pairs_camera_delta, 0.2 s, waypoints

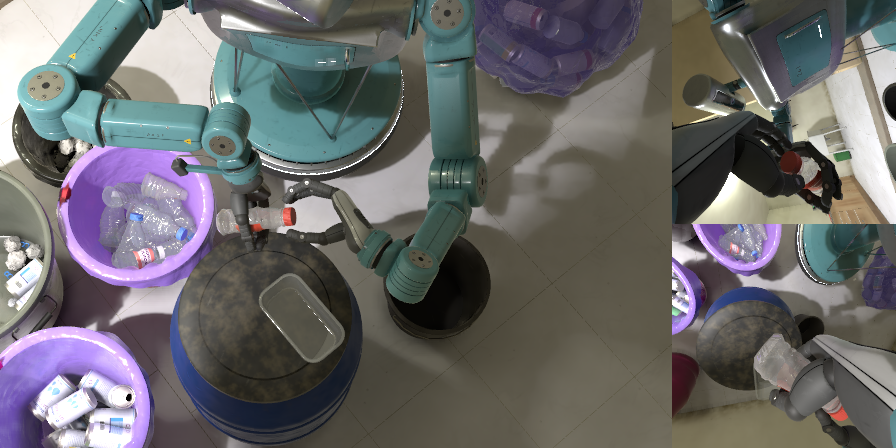R -135 34 1631, 8 99 15, 29 -17 94, 2, tips 15 32 121, 21 56 122, 5 42 121. L -69 -13 1605, -96 6 27, 6 100 -2, 40, tips 15 -19 125, 24 -74 125, 6 -74 125. Camera 2366, 5 -32 -95

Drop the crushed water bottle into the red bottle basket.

R: position x=+0 y=+0 z=+0 grip=-2 thumb thumb_x=+1 thumb_y=+10 thumb_z=-2 index index_x=+0 index_y=-6 index_z=-2 middle middle_x=+0 middle_y=-4 middle_z=-2 | L: position x=-1 y=+0 z=+0 rotation rx=-1.3 ry=+0.1 rz=+0.1 thumb thumb_x=+0 thumb_y=+0 thumb_z=+0 index index_x=+0 index_y=+0 index_z=+0 middle middle_x=+0 middle_y=+0 middle_z=+0
